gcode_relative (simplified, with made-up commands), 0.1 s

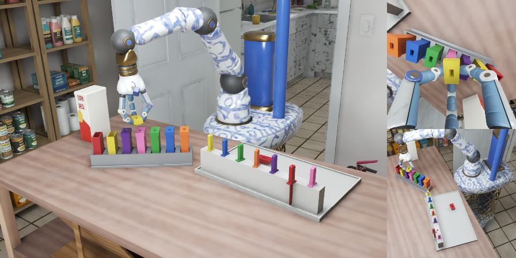R 570 -67 1133, -5 4 -100, 43 -90 -6, 29, tips 0 -23 146, 21 12 146, -18 11 146. Base. Camera 1478 846 1611, -74 -55 -38, -59 81 -4

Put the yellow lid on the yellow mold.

G91 G1 X7.4 Y-15.1 Z-2.3 A0.1 B0.1 C-4.0 S14.4
